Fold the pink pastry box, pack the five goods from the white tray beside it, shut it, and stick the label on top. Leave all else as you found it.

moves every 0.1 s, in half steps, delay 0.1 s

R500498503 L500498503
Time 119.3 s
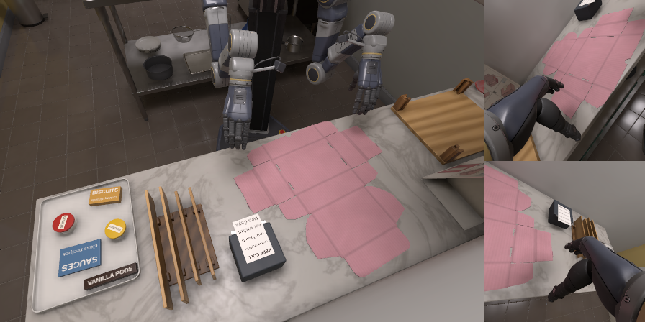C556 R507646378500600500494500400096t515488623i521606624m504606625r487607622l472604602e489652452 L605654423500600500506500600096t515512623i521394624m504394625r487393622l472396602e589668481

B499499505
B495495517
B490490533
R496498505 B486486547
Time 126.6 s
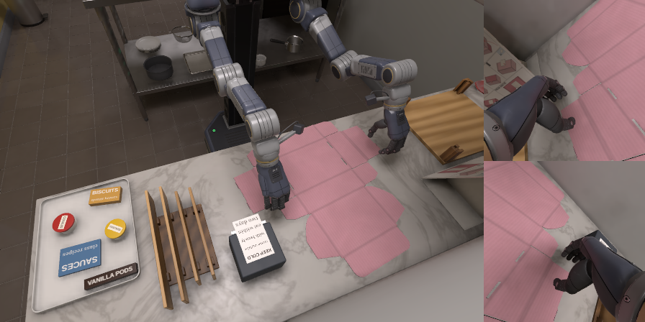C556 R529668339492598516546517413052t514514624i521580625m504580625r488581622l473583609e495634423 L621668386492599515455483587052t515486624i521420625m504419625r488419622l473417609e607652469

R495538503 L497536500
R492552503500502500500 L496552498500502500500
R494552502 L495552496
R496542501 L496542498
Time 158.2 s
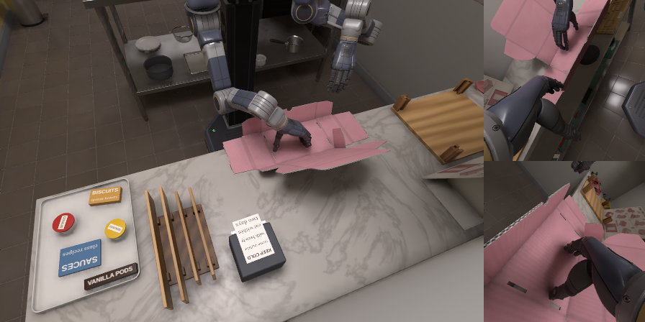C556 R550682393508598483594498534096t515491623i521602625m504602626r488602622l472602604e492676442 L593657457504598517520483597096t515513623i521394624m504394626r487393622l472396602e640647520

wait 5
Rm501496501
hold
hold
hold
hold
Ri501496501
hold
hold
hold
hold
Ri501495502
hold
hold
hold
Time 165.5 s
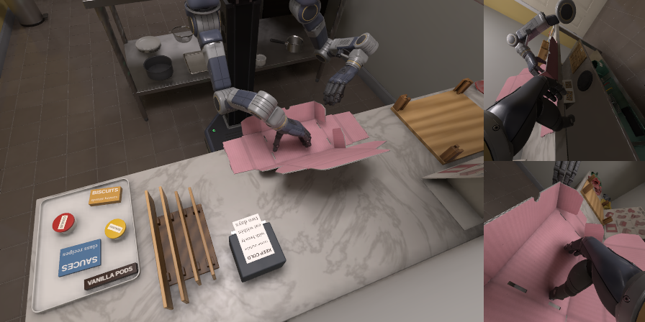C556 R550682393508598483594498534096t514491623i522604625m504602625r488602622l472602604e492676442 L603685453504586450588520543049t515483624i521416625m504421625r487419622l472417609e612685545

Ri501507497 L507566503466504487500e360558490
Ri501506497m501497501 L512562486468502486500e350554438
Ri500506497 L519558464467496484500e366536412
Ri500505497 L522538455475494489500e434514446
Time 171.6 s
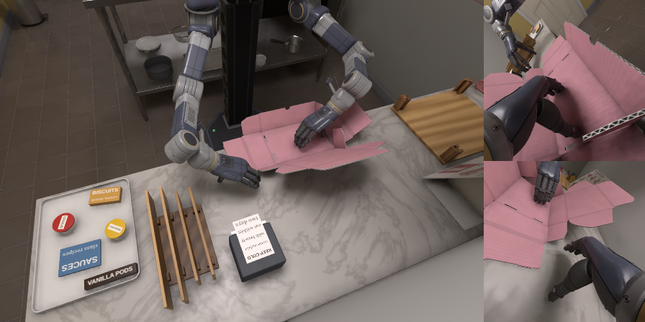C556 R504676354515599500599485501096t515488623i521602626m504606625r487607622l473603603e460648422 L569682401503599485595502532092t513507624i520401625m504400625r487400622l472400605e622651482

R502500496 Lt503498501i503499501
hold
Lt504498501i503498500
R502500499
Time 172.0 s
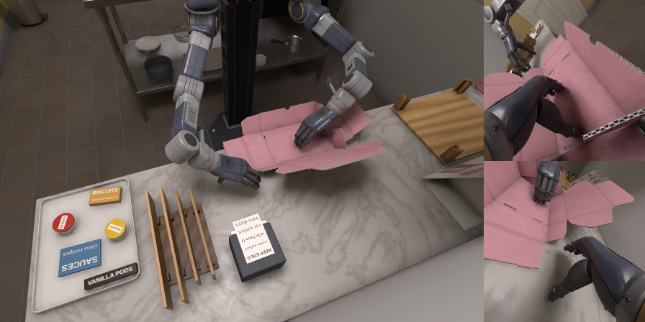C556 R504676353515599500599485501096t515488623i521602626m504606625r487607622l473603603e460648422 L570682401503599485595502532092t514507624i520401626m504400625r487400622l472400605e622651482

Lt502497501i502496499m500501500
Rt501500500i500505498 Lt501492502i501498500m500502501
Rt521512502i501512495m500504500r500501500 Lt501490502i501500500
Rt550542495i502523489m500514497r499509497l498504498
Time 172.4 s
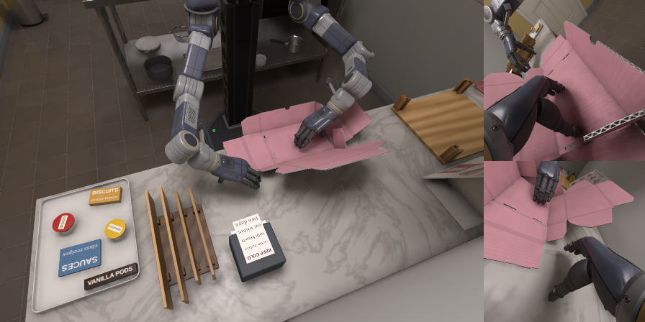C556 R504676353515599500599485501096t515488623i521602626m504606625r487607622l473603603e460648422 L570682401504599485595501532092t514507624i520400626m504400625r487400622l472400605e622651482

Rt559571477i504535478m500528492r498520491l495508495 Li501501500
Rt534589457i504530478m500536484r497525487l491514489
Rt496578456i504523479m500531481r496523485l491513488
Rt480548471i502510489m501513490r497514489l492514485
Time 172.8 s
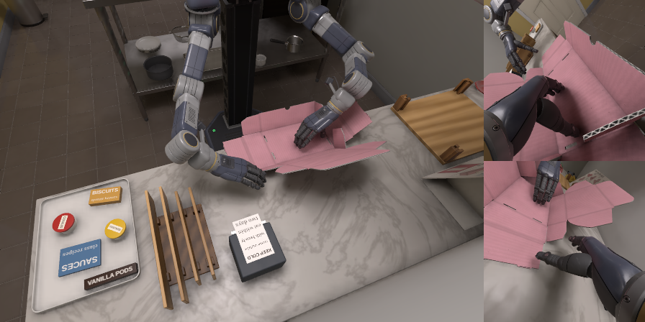C556 R504676353515599500599485501064t579554603i525633609m504635618r486626614l468611598e460648422 L570682401504599485595501532092t514507624i520400626m504399625r487400622l472400605e622651482

Rt483519490m501505495r498508493l496508491
Rt492502503i501498502m500490508r500500499
Rt493492511i502487511m500447521r502468517l500490508
Rt487485516i503482514m500402498r505417509l507450517
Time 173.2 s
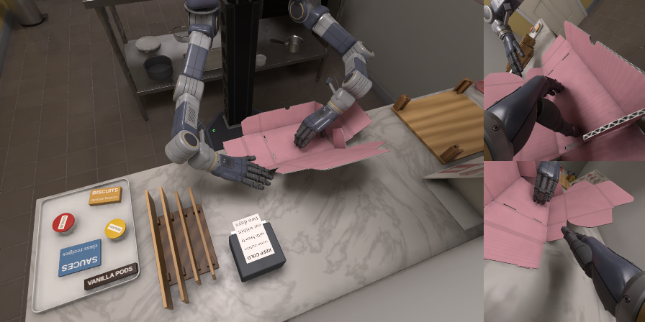C556 R504676353515599500599485501028t560601576i526639602m505648608r483640603l461621587e460647422 L570682401504599485595501532092t514507624i520399626m504399625r487400622l472400605e622651482

Rt478481515i502477514m501406451r507403467l515420492
Rt479487508i501484508m502446441r505435440l515430458
Rt487492502i500492503m501487462r503478451l513468450
Rt495497499i500496501l505497471
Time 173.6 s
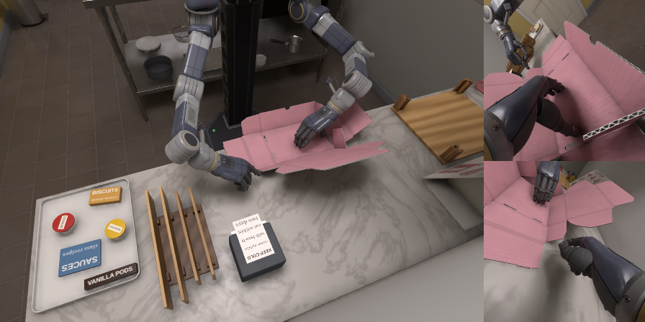C556 R504676353515599500599485501000t538583594i529611622m506540578r490538581l474541584e460647422 L570682401504599485595501532092t514507624i520399626m504399625r487400622l472400605e622651482

Rt499497501i501502498m500501494r500501494
R506506501t498499501i501503498r500501496
R527522503500496500500t499498501i501505497l500500499 Lt501492501
R543536506500494500500t499499500m500500499 Lt501493501
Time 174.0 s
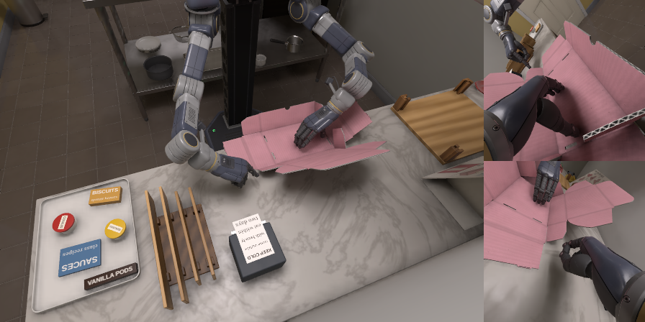C556 R504676353515599500599485501000t533579595i528605624m506540565r490538560l479538555e460648422 L570682401504599485595501532092t514507624i520399626m504399625r487400622l472400605e622651482

R542536514500494500500 Li501501500
R527522527500494500500t500500499 Lt501494501m500502500
R499500540i500504497 Lt501495501i501500500
R479482550i500504497 Lt501496501
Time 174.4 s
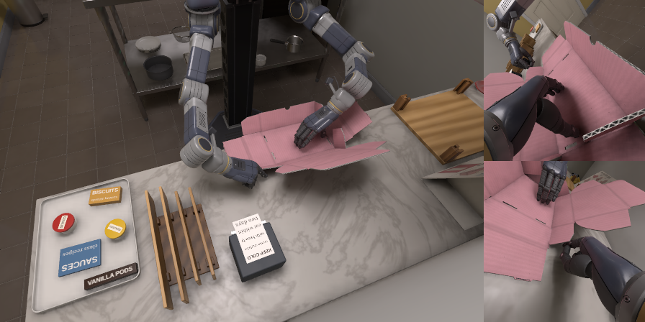C556 R512683357515599501599485505000t532578595i528606624m505540564r490538559l478538555e464653423 L570682401504599485595501532093t514507624i520399625m504399625r487400622l472400605e622651482

R481476556500506497500i501505496 Lt501497501m500501500
R495474558500512497500 Li501499500
R510476559500520497500i501504496
R522480558502528496500i501504496e487554541 Lt501498501
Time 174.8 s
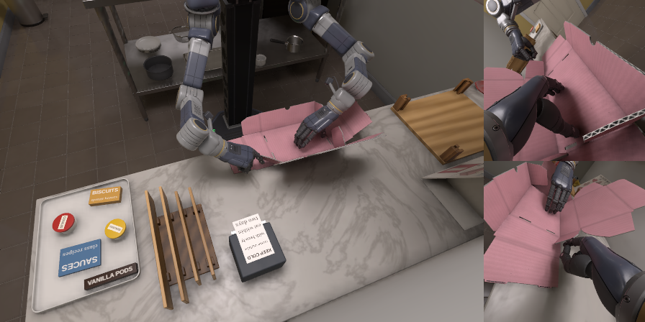C556 R509678369516599499599484501000t532578594i528608622m505540564r490538559l478538555e458665430 L569682401503599485595501532093t514507624i520400625m504400625r487400622l472400605e622651482

R534488554502534496500i501502498
R542494551500536497500i501504498
R551502547500538497500i501501500 Lt502496500i501500500
R555508542500540497500 Lt502494501i501501500m500501500
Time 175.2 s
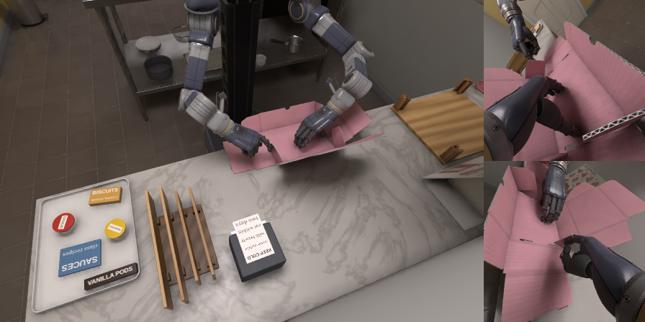C556 R514675379518598496596482480000t532578594i529610619m505540564r490538559l478538555e457677440 L569682401503599485595502532092t513507624i520400626m504400625r487400622l472400605e622651482

R555516532500542497500i500499501 Lt502492502i501502501
R553520523499540498500 Lt502493502i501501501
R549524514500536500500i500500501 Lt502495501
R543526506500532500500i501502500
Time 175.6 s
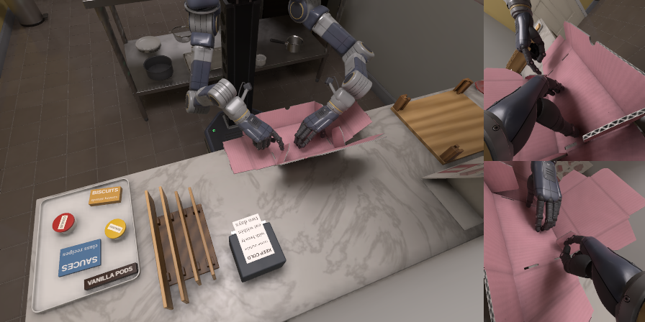C556 R527677388517598489583479449000t532578594i529611620m505540564r490538559l478538555e462686448 L570682402504599486595501532092t513507625i519400626m503400625r487400622l472400605e622651482

R539526499500528500500i501501500 Lt502491502i501502501m501502501
R531524495500522500500i500499501
R518514494 Lt502492502
R500500497i500498501
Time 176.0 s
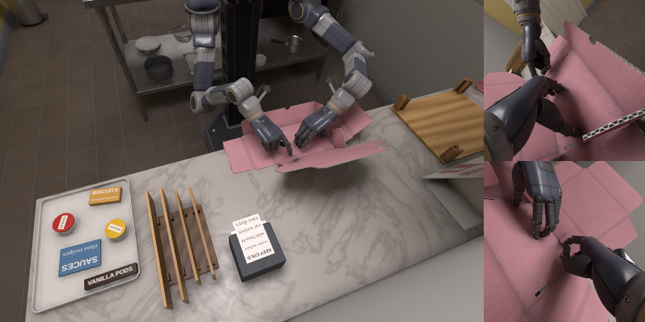C556 R535682389515598486572479433000t532578594i529611620m505540564r490538559l478538555e467689452 L570682401504599485595501532092t513507624i520400626m504400625r487400622l472400605e622651482

R481480501501494502500
R464458504503486505500
R455442513506486508500i499500500
R454436521510490510500
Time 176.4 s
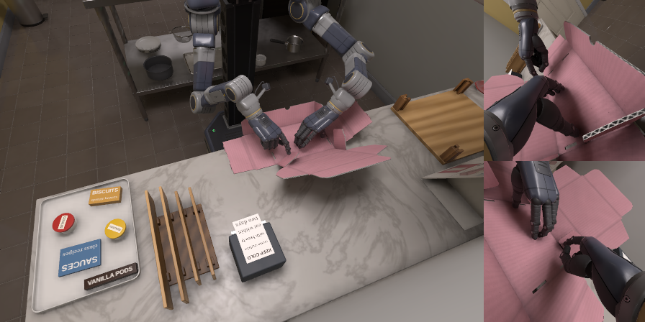C556 R533680389515598487572480434000t532578594i529609621m505540564r490538559l478538555e466687449 L570682401504599485595501532092t513507624i520400626m504400625r487400622l472400605e622651482

R454432528512492513500
R451434538513496515500
R444446555513500515500e468454459
R437462570514502517500e441454469
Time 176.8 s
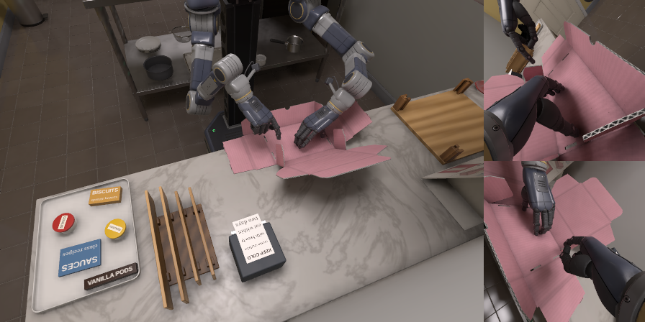C556 R523666394507600494578491438000t532578594i529609621m505540564r490538559l478538555e464678439 L570682401504599485595501532092t514507624i520400626m504400625r487400622l472400605e622651482

R431478579514504517500e418454482
R428488586514506517500e394444492
R426494590517506517500e377432504
R433496582516506516500e389430513
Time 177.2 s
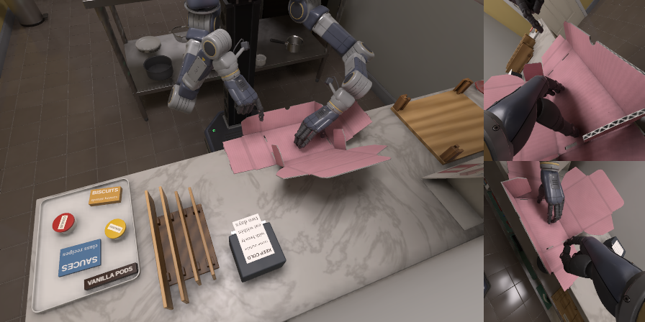C556 R507658413494600504576507436000t532578594i528609621m505540564r490538559l478538555e446668435 L570682401504599485595501532092t514507624i520400626m504400625r487400622l472400605e622651482

R459498549511504509500e437456511
hold
hold
R503502498
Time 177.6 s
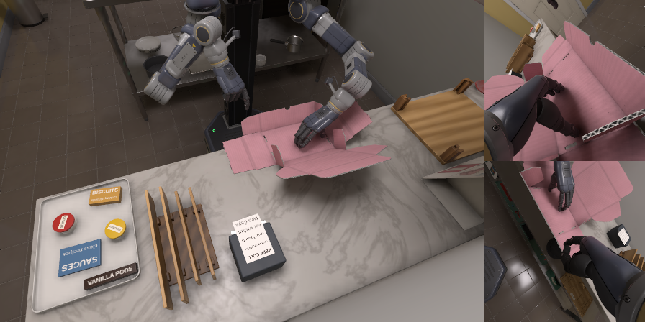C556 R497657424487599511574517434000t532578594i528609621m505540564r490538559l478538555e431659437 L570682401504599485595501532092t513507624i520400626m504400625r487400622l472400605e622651482

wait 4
Rt500500501
Rt500492510i499500501m500499506r500499501
Rt497469526i496499502m500501526r500496514l501497506
Rt490441531i494496503m499529554r498512548l501499530
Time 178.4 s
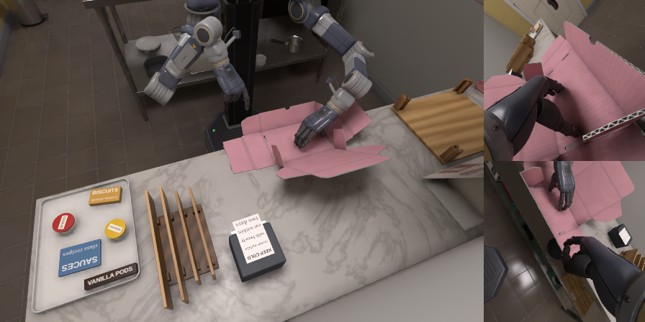C556 R497657424487598512574517435000t532578595i528610621m505540564r490538559l478538555e431659437 L570682401504599485595501532092t514507624i520400626m504400625r487400622l472400605e622651482

Rt487428520i494496502m499553553r497545561l497524551
Rt486440505m499562533r497570545l492562543
Rt490463496r499553517l493562520
Rt495483496m500520500l498541497
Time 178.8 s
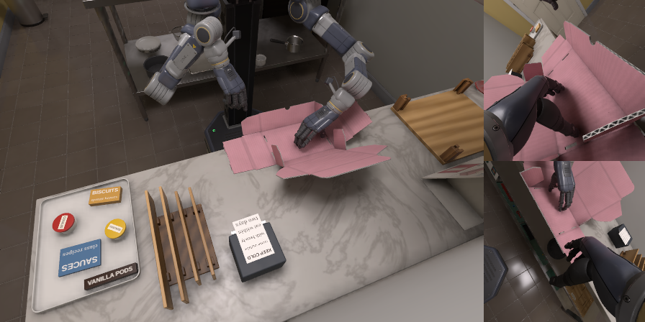C556 R497657424487598512574517435076t520505627i522606624m504586625r487575622l475559607e431659437 L570682401504599485595501532092t514507624i520400626m504400625r487400622l472400605e622651482

Rr500512498l500516493
Rl500508496
hold
R500512503496500498500e486510515
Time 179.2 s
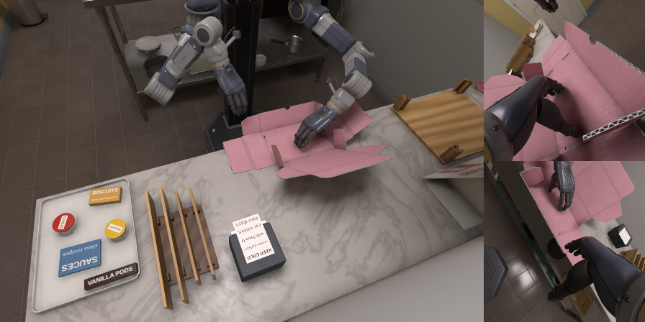C556 R497657424487598512574517435096t515488623i521606624m504606626r487605622l473600605e431659437 L570682401504599485595501532092t514507624i520400626m504400625r487400622l472400605e622651482

R494542516488500487500l500502499e461544562
R491568529481500477500e442578615
R494578526478500476500e460600647
R500578514479500478500e495604661
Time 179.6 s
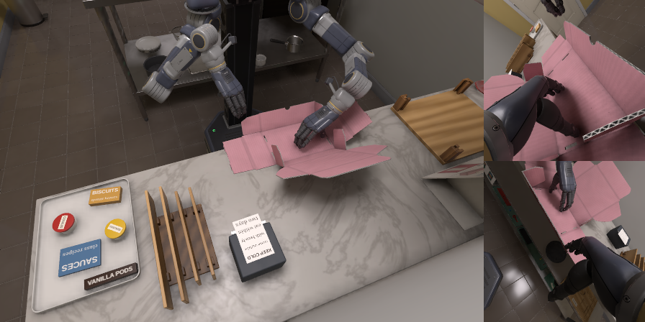C556 R496666427496600504575505434096t515488623i521606624m504606625r487607622l472604602e424668450 L570682401504599485595501532092t514507624i520400626m504400625r487400622l472400605e622651482

R509576496483500480500e530598658
R514560478486500483500
R514524458
R512494445
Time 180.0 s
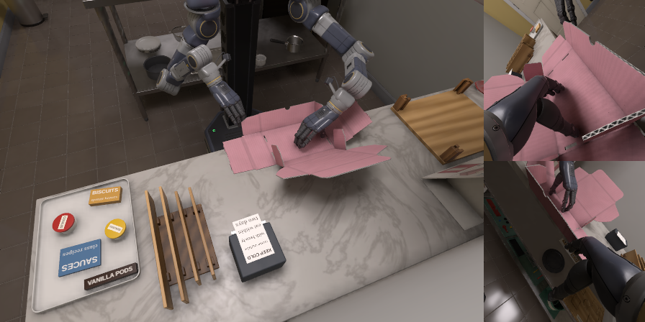C556 R498681427511599490574485434096t515488623i521606624m504606625r487607622l472604602e428688482 L570682401504599485595501532092t513507624i520400626m504400625r487400622l472400605e622651482

R514480441
R520474446504504502500m499501500
R532470455507506507500
R544470466510508510500e505432386
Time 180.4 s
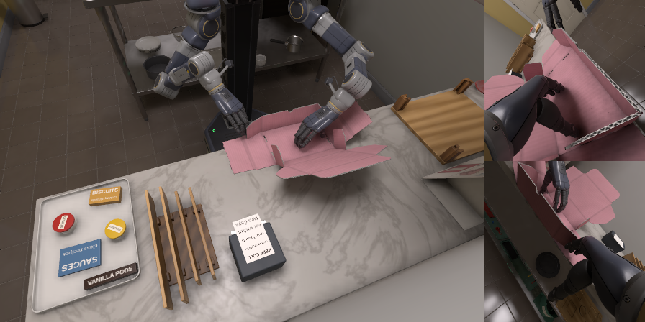C556 R501678415511599491573486434096t515488623i521606624m505605626r487607622l472604602e427682467 L570682401504599485595501532092t513507624i520400626m504400625r487400622l472400605e622651482

R556474479512510513500e516422385
R561480493514512517500m500502499
R564486503516514516500
R563492512515514514500m501500500
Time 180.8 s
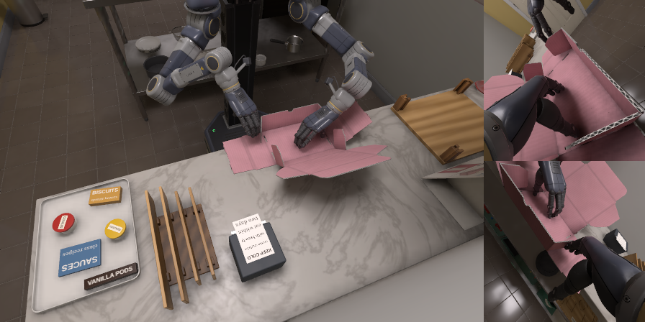C556 R510672411502600498570497429096t515488623i521605625m504606626r487607622l472604602e431666442 L570682401504599485595501532092t513507624i520400626m504400625r487400622l472400605e622651482

R557502521514512512500m500499500
R549512527511512509500
R539518531509510506500
R529520531505506504500i501501500e529498489
